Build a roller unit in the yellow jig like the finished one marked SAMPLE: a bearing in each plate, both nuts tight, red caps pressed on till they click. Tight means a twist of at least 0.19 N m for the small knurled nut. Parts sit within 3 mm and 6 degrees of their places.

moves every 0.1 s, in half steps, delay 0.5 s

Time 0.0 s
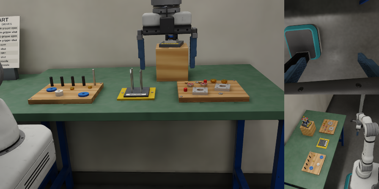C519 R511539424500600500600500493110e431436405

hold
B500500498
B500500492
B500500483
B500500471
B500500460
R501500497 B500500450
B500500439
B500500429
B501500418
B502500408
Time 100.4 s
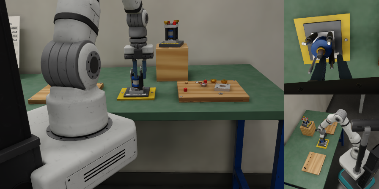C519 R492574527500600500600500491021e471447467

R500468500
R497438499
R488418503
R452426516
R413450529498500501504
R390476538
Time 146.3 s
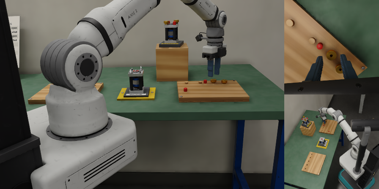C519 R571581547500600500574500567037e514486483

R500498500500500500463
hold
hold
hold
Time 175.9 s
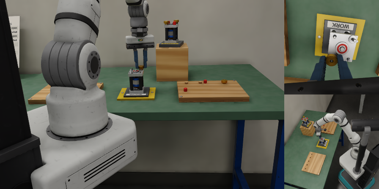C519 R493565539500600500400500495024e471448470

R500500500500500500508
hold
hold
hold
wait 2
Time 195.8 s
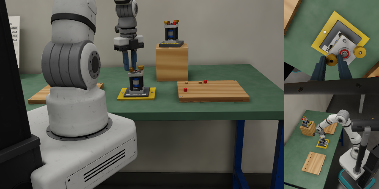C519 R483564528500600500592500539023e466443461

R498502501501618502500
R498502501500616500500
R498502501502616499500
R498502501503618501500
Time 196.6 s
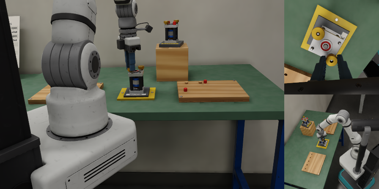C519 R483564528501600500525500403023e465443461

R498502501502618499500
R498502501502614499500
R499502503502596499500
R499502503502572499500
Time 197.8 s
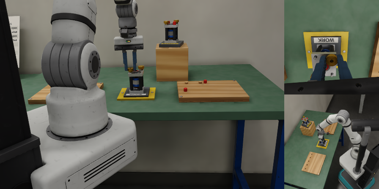C519 R483565527500600499400500502023e466443462

R500500500500500500515
R500500500500500500509
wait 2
R500500500500498500500
R500500500502478499500
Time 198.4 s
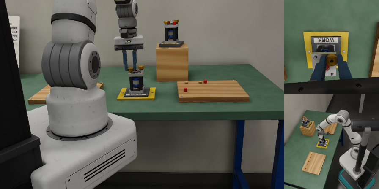C519 R483565527500600499400500502023e466443462

R499502503502450499500
R498502501500420500500
R500500500500396500500
R500500500500384500500
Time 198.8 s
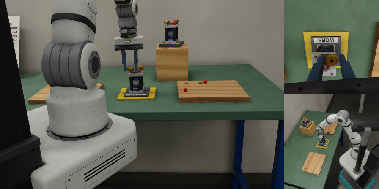C519 R483565527500600499400500502032e466443462

R500500500499380498500
R500500500499380498500
R500498500500380500500
R500498500500380500500
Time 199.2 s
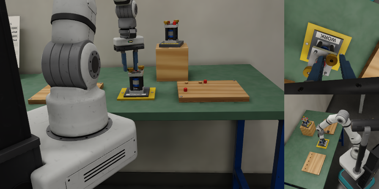C519 R483565528500600500409500459032e466443462

R500500500500380500500
R500500500499380498500
R500500500499380498500
R500500500500380500500
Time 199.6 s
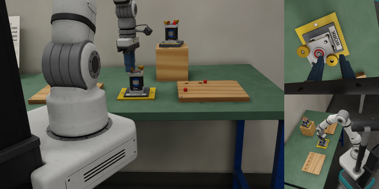C519 R483565528501600500474501404032e465443462

R500500500498380501500
R500500500499380498500
R500500500499380498500
R499500498500380500500
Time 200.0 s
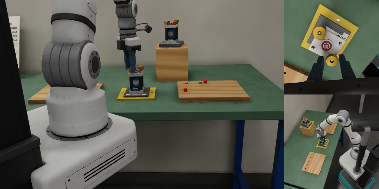C519 R483565528501600501558500419032e466443461

R500500500500382500500
R500498500500382500500
R500498500499380498500
R500500500499380498500
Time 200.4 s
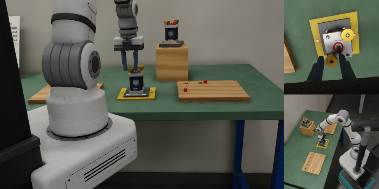C519 R483565528500600501600500505032e466443461

R500500500500380500500
R500500500500380500500
R501500497500380500500
R499500498500380500500
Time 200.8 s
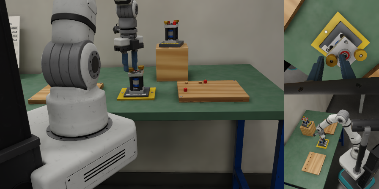C519 R483565528499600501568500573032e466443462

R500500500500382500500
R500500500500398500500
R500500500500420500468
R500498500500452500500
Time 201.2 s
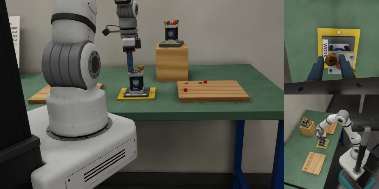C519 R483565528499600500487500599032e466443462

hold
hold
hold
hold
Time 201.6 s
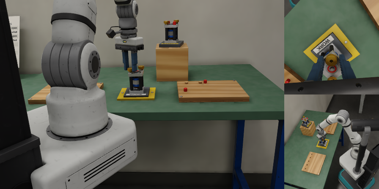C519 R483565528499600500420500560032e466443462

R500500500502502499500
R500500500502522499500
R500500500500548500500
R500500500500580500500
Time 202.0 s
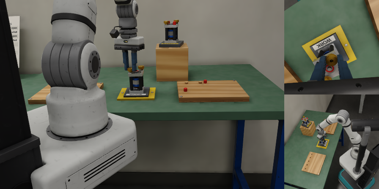C519 R483565528499600499412500548024e466443462

R500500500500604500500
R500500500500616500500
R498500501500620500500
R498500501502620499500
R498500501503620501500
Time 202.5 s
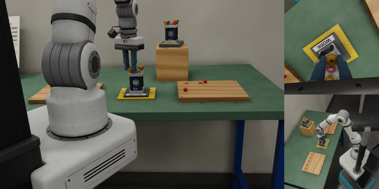C519 R483565528500600500422500562024e466443462

R498500501503620501500
R498500501503618501500
R499500503500618500500
R499500503500620500500
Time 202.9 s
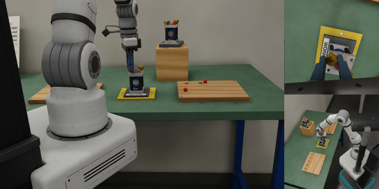C519 R483565528500600500492500600024e466443462

R499500503503620501500
R501500502503620501500
R501500502502620499500
R501500502502620499500
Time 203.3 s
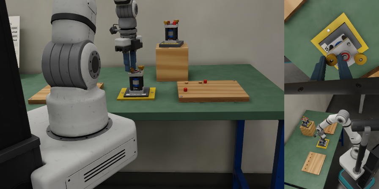C519 R483565527500600500572500570024e466443461

R501500502502618499500
R501500502502618499500
R501500502502620499500
R501500502500620500500
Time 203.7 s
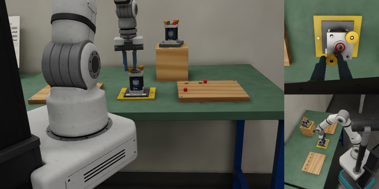C519 R483565527500600500598500478024e466443462

R501500502503620501500
R501500502502620499500
R501500502500620500500
R500500500502618499500
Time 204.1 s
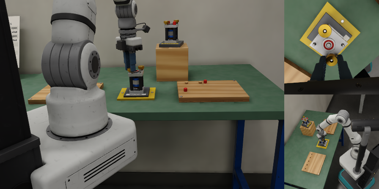C519 R483565527501600500545500411024e466443462

R500500500502618499500
R500502500502618499500
R500500500502602499500
R500500500502580499500
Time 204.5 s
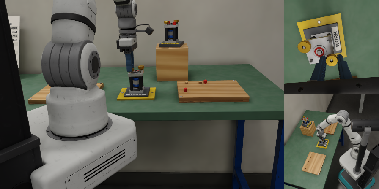C519 R483565528500600499460499409024e466443462

R500500500502548499500
hold
hold
R500500500500500500514
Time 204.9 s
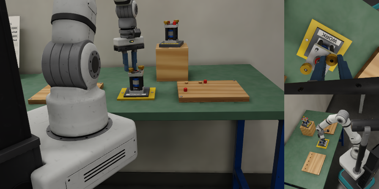C519 R483565528500600499404500471024e466443462

R500500500500500500508
hold
hold
hold
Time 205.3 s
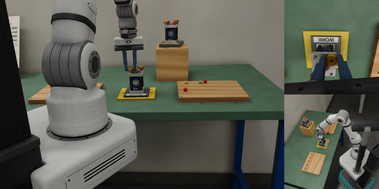C519 R483565528500600500400500500024e466443462

hold
R500500500500498500500
R500500500500478500500
R500500500500452500500
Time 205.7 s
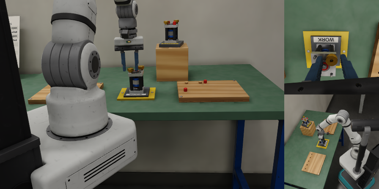C519 R483565528500600500400500500032e466443462

R500500500500420500500
R500500500500396500500
R500500500500384500500
R500500500500382500500
R500500500499380498500
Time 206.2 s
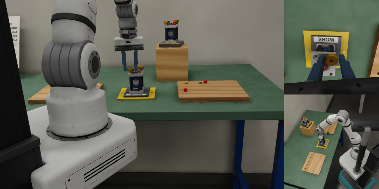C519 R483565528500600500401500488032e466443462

R500498500499380498500
R500498500500380500500
R499500498498382501500
R500500500500382500500
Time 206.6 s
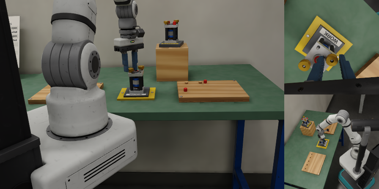C519 R483565528500600500428500430032e466443462

R500500500500380500500
R502500499499380498500
R500500500499382498500
R498500501500382500500
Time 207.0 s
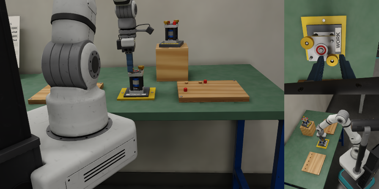C519 R483565528501600500508500400032e466443462

R500500500500380500500
R502498499499380498500
R500498500499380498500
R498500501500382500500
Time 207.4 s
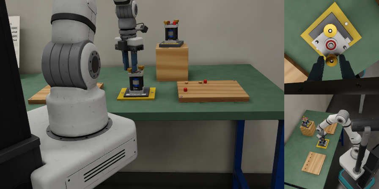C519 R483565528501600501588500452032e466443462

R500500500498382501500
R500500500499380498500
R500500500499380498500
R499500498500382500500
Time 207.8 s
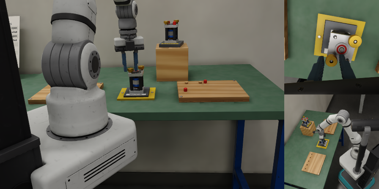C519 R483565528500600501596499527032e466443462

R500500500500382500500
R500500500500380500500
R500498500500382500500
R500498500500398500500
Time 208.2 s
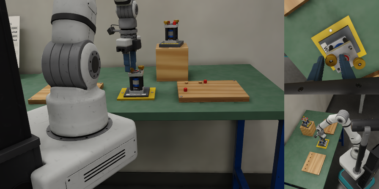C519 R483565528500600501541500591032e466443462

R502500499500422500468
R499500498499454498500
R499500498500482500500
R500500500500496500500
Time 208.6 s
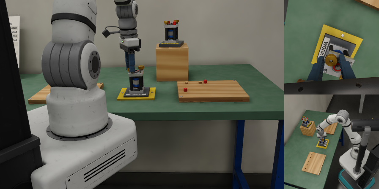C519 R483565528500600500446500584032e466443462

R500500500500502500500
R500500500500522500500
R500500500500550500500
R500500500500580500500
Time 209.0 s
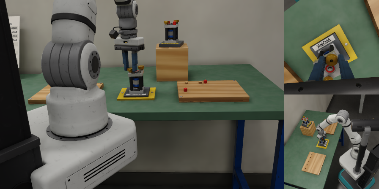C519 R483565528500600500413500550025e466443462

R500500500500604500500
R498500501501616502500
R498500501501620502500
R498500501503620501500
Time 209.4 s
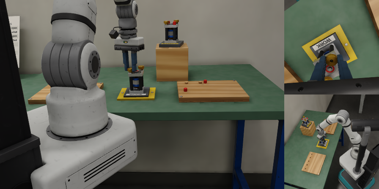C519 R483565528500600500416500554024e466443462

R498500501502620499500
R498500501503620501500
R498500501503620501500
R499500503503618501500
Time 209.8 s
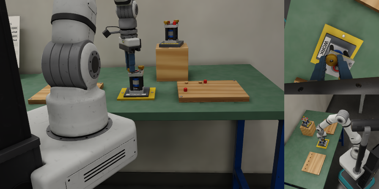C519 R483565528500600500471500596024e466443462

R499500503500618500500
R499500503502620499500
R499500503502620499500
R499500503502620499500
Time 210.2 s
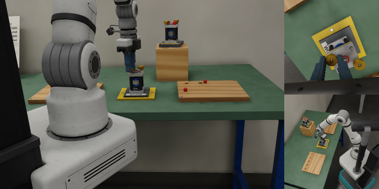C519 R483565527500600500556500583024e466443462

R501500502502620499500
R501500502502620499500
R501500502502618499500
R501500502502618499500
